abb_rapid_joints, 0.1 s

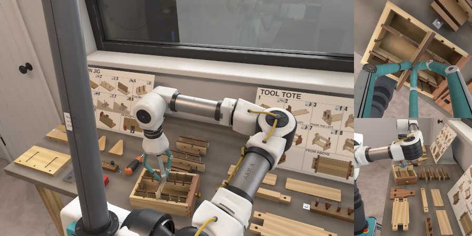R joints 113 17 -85 109 -76 94 -9, 389 66 94, 2 -1 -100, 21 -98 1, 1, tips 0 -9 199, 4 4 199, -4 4 199. Torso joints 219. Base. Camera -216 -365 831, 73 41 -55, 44 -89 -9
MoveAbsJ [113.4,16.6,-85.3,109.3,-76.0,94.3,-8.8], vmax, fine, tool0;
g_MoveTo 0.6;
Set_thumb [0.0,-8.5,199.2];
Set_index [4.2,4.1,198.8];
Set_middle [-4.3,3.9,198.8];
Set_torso [218.9];
Set_base [0.0,0.0,0.0];

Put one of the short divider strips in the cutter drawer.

MoveAbsJ [112.9,16.7,-85.7,109.5,-76.6,93.8,-8.7], vmax, fine, tool0;
g_MoveTo 2.0;
Set_thumb [0.0,3.6,194.9];
Set_index [-8.9,-4.6,192.5];
Set_middle [7.8,-5.0,192.8];
